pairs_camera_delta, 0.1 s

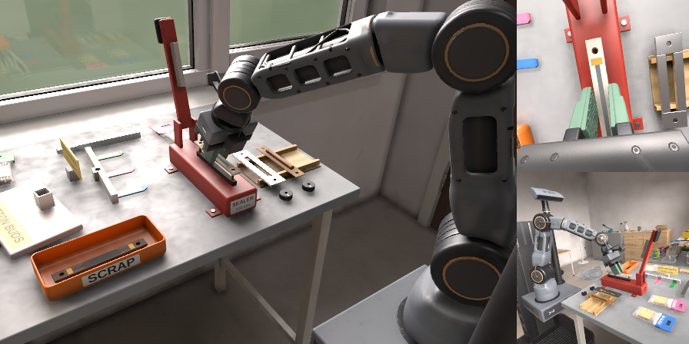R -84 -42 847, -32 53 78, 81 -27 52, 17. Camera 504, 5 -85 -53

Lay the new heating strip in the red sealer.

position x=+0 y=+2 z=+2 grip=-17
